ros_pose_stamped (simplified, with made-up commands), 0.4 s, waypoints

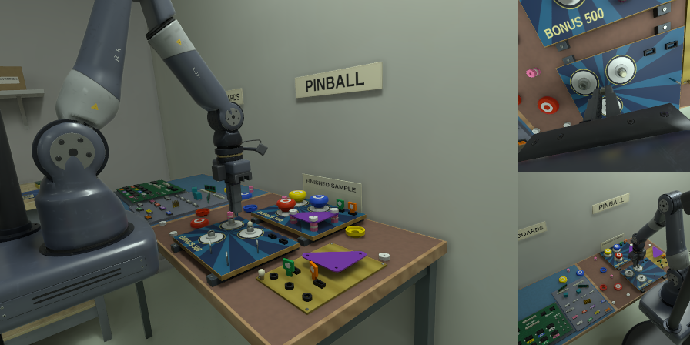R 384 -16 72, 0 -1 -100, -2 -100 1, 9. Base. Camera 8 -665 312, 56 80 -21, 80 -59 -9
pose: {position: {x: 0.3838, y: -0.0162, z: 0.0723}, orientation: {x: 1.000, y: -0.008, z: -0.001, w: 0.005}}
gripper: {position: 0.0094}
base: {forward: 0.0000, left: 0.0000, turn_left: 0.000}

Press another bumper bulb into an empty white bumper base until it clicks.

pose: {position: {x: 0.3913, y: 0.0268, z: 0.0593}, orientation: {x: 1.000, y: -0.008, z: -0.001, w: 0.001}}
gripper: {position: 0.0005}
base: {forward: 0.0001, left: -0.0001, turn_left: 0.000}
